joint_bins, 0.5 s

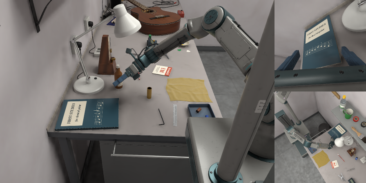R joints -13 71 36 77 -142 -43 -81, 477 512 115, -38 76 -52, 84 6 -54, 110. Torso joints 563. Camera -464 377 756, 81 3 -59, 4 -100 1

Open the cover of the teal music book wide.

106 152 116 105 143 128 116 255 128
